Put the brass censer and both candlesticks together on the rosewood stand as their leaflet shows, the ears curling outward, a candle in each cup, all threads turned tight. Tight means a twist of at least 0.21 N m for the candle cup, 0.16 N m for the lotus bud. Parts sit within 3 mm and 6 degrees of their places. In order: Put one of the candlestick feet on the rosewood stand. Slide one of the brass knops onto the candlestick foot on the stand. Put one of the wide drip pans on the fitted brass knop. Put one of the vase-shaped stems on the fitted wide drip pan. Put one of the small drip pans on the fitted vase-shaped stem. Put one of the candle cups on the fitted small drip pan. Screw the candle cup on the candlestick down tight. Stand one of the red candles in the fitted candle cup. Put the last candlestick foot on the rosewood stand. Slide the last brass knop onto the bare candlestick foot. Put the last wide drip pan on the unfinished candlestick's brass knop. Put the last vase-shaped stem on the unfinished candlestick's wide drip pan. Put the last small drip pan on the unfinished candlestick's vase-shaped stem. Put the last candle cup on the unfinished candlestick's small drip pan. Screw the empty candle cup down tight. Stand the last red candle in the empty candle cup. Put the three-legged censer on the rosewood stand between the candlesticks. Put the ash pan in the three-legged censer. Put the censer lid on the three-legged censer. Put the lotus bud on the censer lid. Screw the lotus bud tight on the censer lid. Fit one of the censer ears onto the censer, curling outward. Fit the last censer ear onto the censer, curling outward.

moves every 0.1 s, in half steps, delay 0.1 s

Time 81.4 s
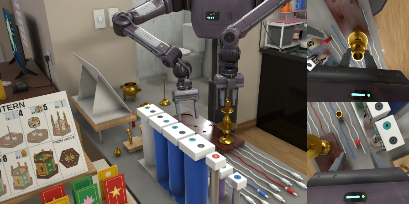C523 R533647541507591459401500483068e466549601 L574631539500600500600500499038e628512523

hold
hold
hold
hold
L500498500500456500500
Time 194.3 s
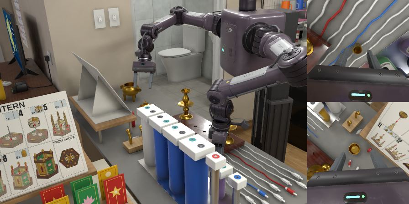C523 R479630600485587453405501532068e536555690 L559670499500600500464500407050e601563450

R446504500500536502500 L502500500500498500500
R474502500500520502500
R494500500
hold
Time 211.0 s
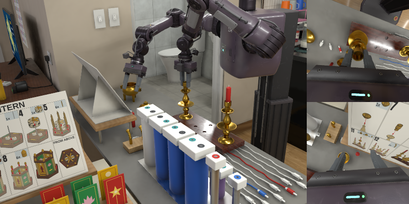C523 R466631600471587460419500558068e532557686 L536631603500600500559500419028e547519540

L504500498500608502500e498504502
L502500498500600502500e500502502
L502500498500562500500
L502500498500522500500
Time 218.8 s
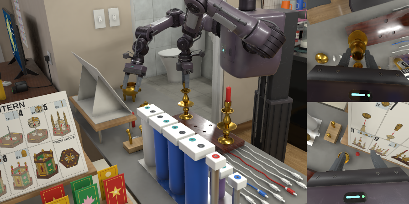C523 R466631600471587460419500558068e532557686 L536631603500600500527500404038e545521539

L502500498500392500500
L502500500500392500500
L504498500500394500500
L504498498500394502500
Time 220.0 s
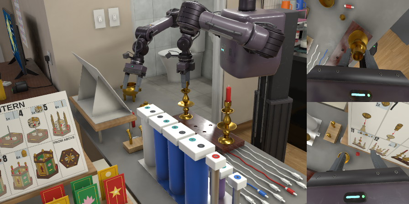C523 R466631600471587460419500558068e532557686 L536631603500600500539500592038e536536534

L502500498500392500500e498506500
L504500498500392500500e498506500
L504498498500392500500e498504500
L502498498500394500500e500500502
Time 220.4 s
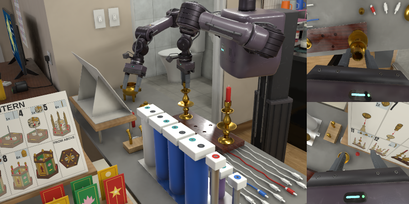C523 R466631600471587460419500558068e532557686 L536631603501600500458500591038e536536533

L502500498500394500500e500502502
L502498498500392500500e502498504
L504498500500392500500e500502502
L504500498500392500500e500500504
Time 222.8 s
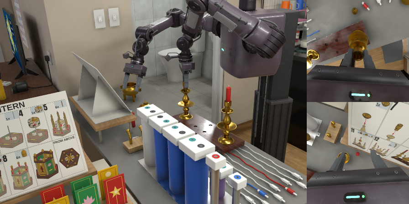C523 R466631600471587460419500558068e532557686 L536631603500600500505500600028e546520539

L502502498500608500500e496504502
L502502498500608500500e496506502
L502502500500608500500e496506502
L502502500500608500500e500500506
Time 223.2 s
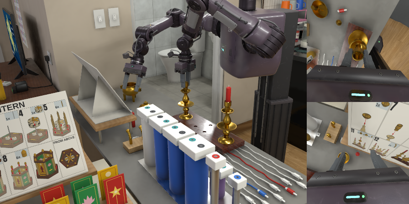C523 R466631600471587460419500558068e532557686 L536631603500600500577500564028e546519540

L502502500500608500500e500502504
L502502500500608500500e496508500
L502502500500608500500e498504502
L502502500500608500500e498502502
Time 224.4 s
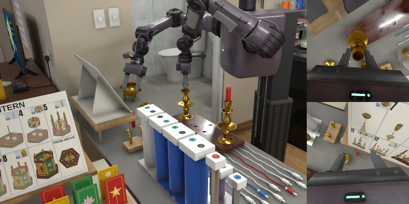C523 R466631600471587460419500558068e532557686 L536631603500600500487500401038e547519540

hold
hold
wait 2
L502496498500454500500
L502496498500408500500
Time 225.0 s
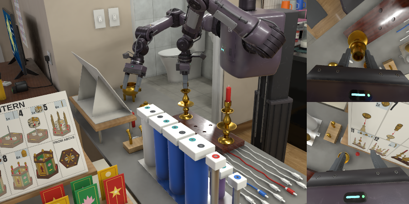C523 R466631600471587460419500558068e532557686 L536631603500600500483500401038e547519540

L502498498500392500500
L502498500500392502500
L504498500500392502500
L504500498500392500500
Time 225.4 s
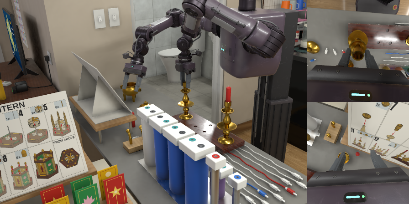C523 R466631600471587460419500558068e532557686 L536631603500600500555500417038e542525537

L502500498500392500500
L502498498500392500500
L502498498500392500500
L502500498500392502500
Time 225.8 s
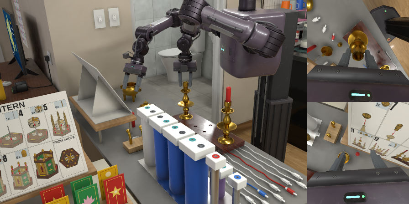C523 R466631600471587460419500558068e532557686 L536631603500600500599500484038e538532535

L504500498500392502500e494516498
L504498500500392500500e498506502
L504498500500390500500e500500502
L504500498500390500500e500502502
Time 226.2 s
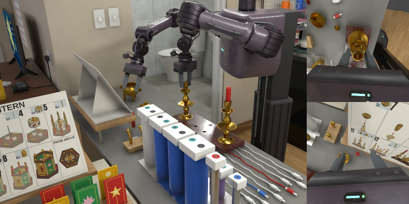C523 R466631600471587460419500558068e532557686 L536631603500600500579500562038e536536534

L502500498500392500500e500500502
L502498498500392500500e500500502
L502498498500392500500e500500502
L504500498500392500500e498506500
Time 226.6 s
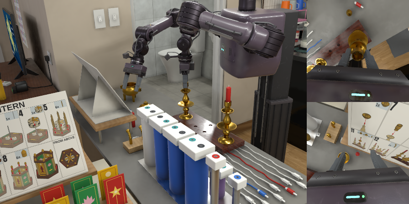C523 R466631600471587460419500558068e532557686 L536631603500600500507500600038e536536534

L504500498500392500500e500500502
L502498500500392500500e500500502
L502498500500392500500e500500502
L504500498500392500462e500502500
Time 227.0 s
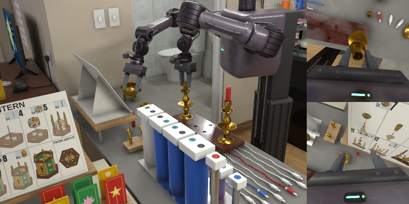C523 R466631600471587460419500558068e532557686 L536631603501600500431500573038e536536533

L502498498500392500500e500502502
L502498498500398500500e500502502
L502498498500436500500
hold
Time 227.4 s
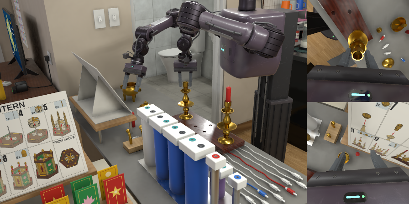C523 R466631600471587460419500558068e532557686 L536631603500600500400500501038e536536533

hold
L502500498500508500500
L502502498500544500500
L502506498500584500500
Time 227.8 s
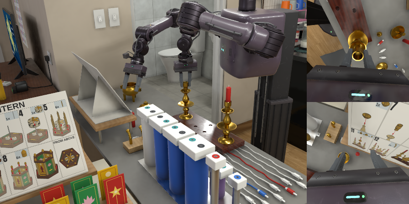C523 R466631600471587460419500558068e532557686 L536631603500600500400500494028e536536533

L502510498500602500500
L502512498500606500500
L502512498500606500500
L502512498500606500500
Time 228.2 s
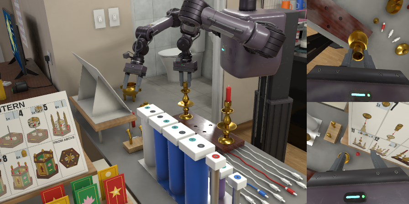C523 R466631600471587460419500558068e532557686 L536631603500600500420500559028e538532535

L502512498500606500500
L502512498500608500500
L502512498500608500500e520472518
L502512498500606500500e522472520
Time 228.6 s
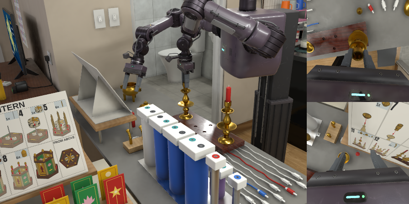C523 R466631600471587460419500558068e532557686 L536631603500600500486500599028e542526537

L502512498500606500500e520476518
L502512498500608500500e509490513
L502512498500608500500e498504504
L502512498500606500500e494508502
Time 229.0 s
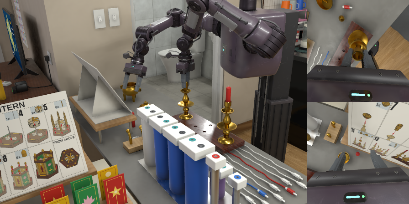C523 R466631600471587460419500558068e532557686 L536631603500600500562500579028e546520540

L502512498500606500500e494508502
L502512498500606500500e494508502
L502512498500606500500e494510500
L502512498500608500500e498504504
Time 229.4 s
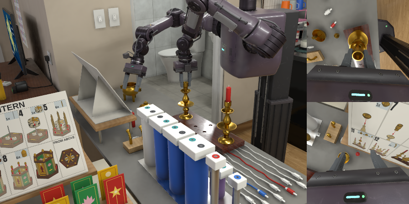C523 R466631600471587460419500558068e532557686 L536631603500600500599500511028e546520540

L502512498500608500500e496506502
L502512498500608500500e496506504
L502512498500608500500e498506504
L504512498500608500500e496506504
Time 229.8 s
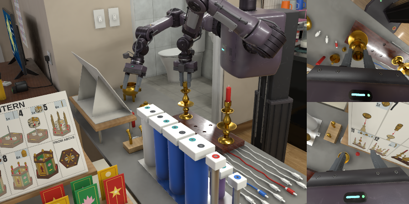C523 R466631600471587460419500558068e532557686 L536631603500600500577500436028e546520540

L504512498500608500500e496506502
L506512498500600500500e500502506
L506512496500564500500e501502508
Le498504506
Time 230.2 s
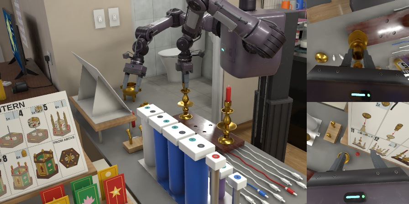C523 R466631600471587460419500558068e532557686 L536631603500600500511500401028e547519540

L504512496500506500500
hold
hold
L504504498
L504500498500504500516
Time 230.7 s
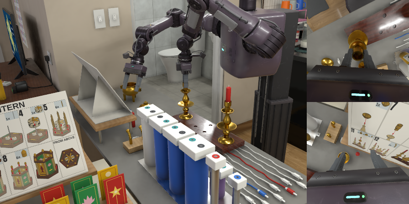C523 R466631600471587460419500558068e532557686 L536631603500600500501500400028e547519540

L504498496
hold
L504498498
hold
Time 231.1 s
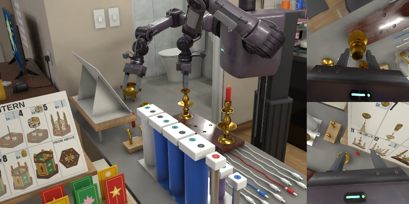C523 R466631600471587460419500558068e532557686 L536631603500600500500500400044e547519540

hold
hold
R502478500500506500476 L502480498
R502456500500512500500 L502458498500498500500
R502442498500514500500 L500446494500494500500
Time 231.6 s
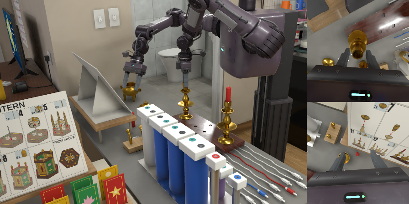C523 R466628600470587460421500561068e532556686 L536628603500600500500500400044e548518540

R502444498500514500500 L495446486500488500500
R503458492500512500500e498480494 L482460473500474498500
R507480485500510500500 L469480462500460496500
R505502486502510500500 L458498451502446496500
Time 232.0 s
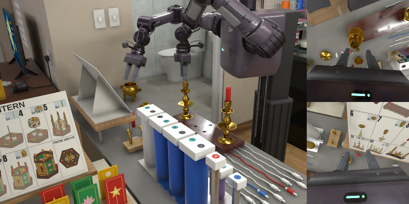C523 R466618600466586463427500568044e532552686 L533618599501600500515500401044e550513534

R503520488500510500500 L451510444502436496500
R504546494500514500500 L445516434502426496500
R504568500500518500500 L438516431504420496500
R502584502500522502500 L436516427504416496500
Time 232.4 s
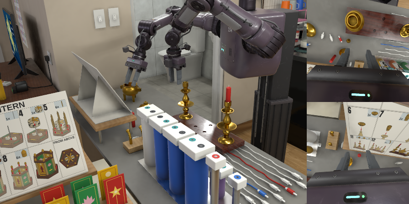C523 R466625598463587467434500575044e531553684 L521621586504600503562500421044e546517522

R502596502500524502500 L436518427504416498500
R502598502500524500500e482536479 L436518427504416498500
R500590500500520500500 L434518427506416500500
R502570500 L434518427506416500500
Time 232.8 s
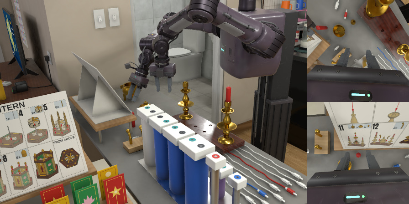C523 R466646598458587474448500586044e528561681 L506625571503600509597500475044e544525507

R504548500500504502500 L434518425506418500500
R504522502 L434516427504418502500
R504506502500500500500 L434516427504416504500
R502498500 L434516429504418504500
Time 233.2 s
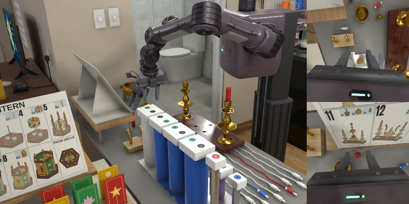C523 R466656599456586476451500587044e526566679 L491629554496599512593499538044e544533496

L438514433504424504500
L454510448502442504500
L469508464500462504500
L486502481500480504500
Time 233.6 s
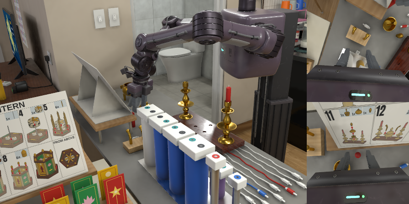C523 R466656598457587476451500587044e526566679 L479632541488599511563499578044e544540490

hold
hold
hold
hold
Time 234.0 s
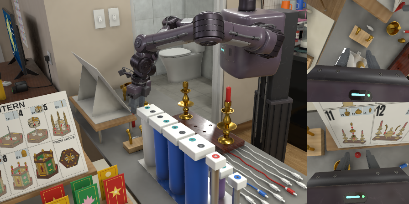C523 R466655599456587475451500587044e526566679 L478632540486598510558500581044e544541489

L502500500
R502498498 L502500502
L502500502
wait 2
R504512498
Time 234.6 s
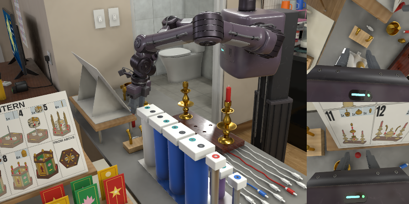C523 R466655598456587475451500587044e526566679 L477632540486598510558500581044e544541489

R506526498
R504542500
R504552500
R502544500
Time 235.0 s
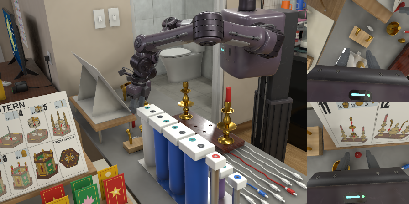C523 R466661598457587476451500587044e526569678 L477632540486598510558500581044e544541489

R502528500500500500460
R502516500500500500460
R504506498500500502460
hold
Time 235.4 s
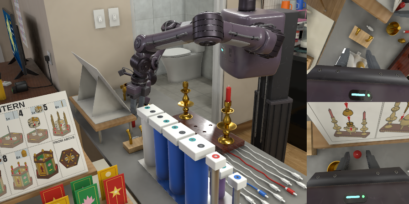C523 R466669598457587476451500587044e525572676 L477632540486598510558500581044e544541489

R502498500500500500460
hold
hold
hold
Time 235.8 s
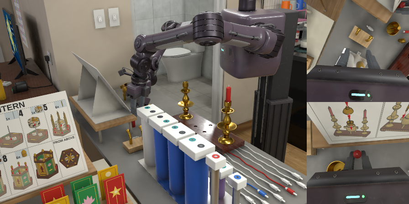C523 R466669598456587476451500587018e525573676 L477632540486598510558500581044e544541489

hold
R504476500
R506452500500504500500
R518432501500514500500e500470504
R532422501500528500500e498468500
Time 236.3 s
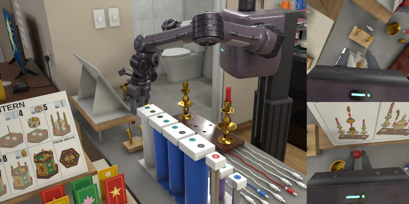C523 R467662598456587477453500588018e526571678 L477633540486598510558500581044e544541489

R548420502500542500500e491470491
R563426505502554498500
R569426505502560498500
R571428504502562500500e462462429
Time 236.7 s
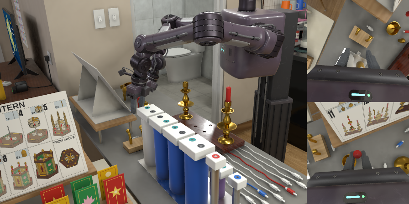C523 R478645599451587492485501599018e525564677 L478632540486598510558500581044e544541489

R568432503502560500500e462412407
R564434503502556500500e480362395
R567432507502556500500e505348393
R575428510502562500500e528360397
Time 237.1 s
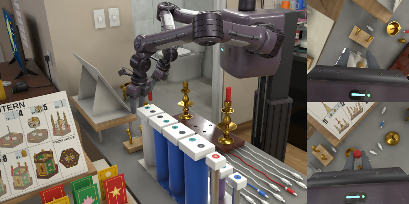C523 R492631600452587513528501596018e519545660 L477633540486598510558500581044e544541489

R581424512502568498500e547376406
R583422511502570498500e558394423
R583424507502566498500e562412443
R579432506502562498500e565424457
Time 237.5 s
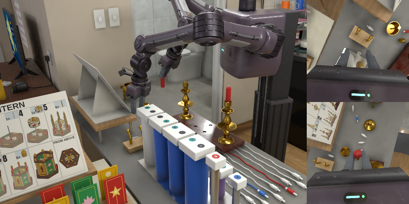C523 R509614602464587535570501571018e528517641 L478632540486598510558500581044e544541489

R577444504500558498500e565436465
R577462504500554498500e556452471
R575478504500548498500e542468477
R568492503500540498500e529482482
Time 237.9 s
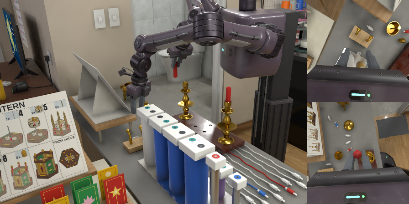C523 R526604603481587547593500536018e542503634 L478632540486598510558500581044e544541489

R556506501500532498500e517490485
R536520501500520498500e511496481
R520522500500510500500e505498482
R510512501e501500490
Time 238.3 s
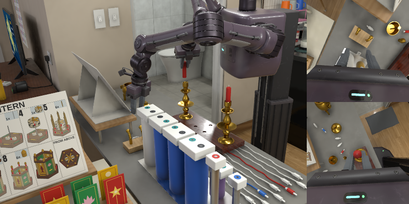C523 R535606603491586550599500517018e547500630 L478633540486598510558500581044e544541489

R504504502e500502496
hold
hold
hold
hold
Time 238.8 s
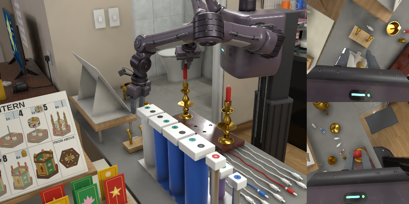C523 R536607603492586549599500516018e547500629 L478632540486598510558500581044e544541489

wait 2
R502498504
R504500504
R504506504
R504512504
R504520502
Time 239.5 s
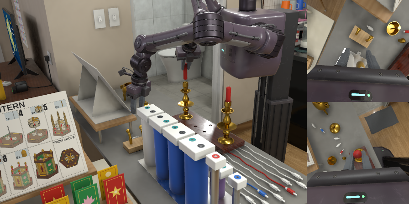C523 R536608604492586549599500516018e547500629 L478632540486598510558500581044e544541489

R504524502
R502522502
R502516502
hold
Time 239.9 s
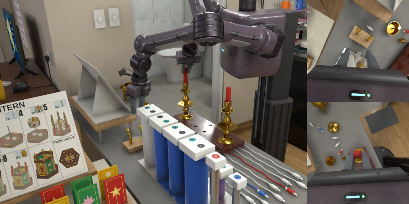C523 R536613604492586550599500516018e544502627 L477633540486598510558500581044e544541489

hold
hold
R502508502
R502518502
